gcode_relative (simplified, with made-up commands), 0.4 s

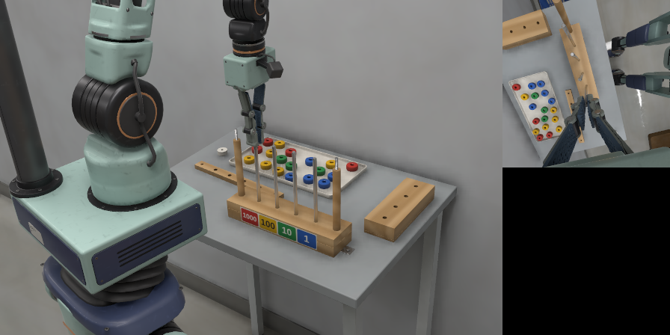R 366 77 208, 0 0 -100, -99 -17 0, 7. Base. Camera -379 -819 781, 55 68 -49, 75 -66 -7

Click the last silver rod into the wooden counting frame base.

G91 G1 X0.3 Y0.0 Z-9.8 A0.0 B0.0 C0.0 S0.0
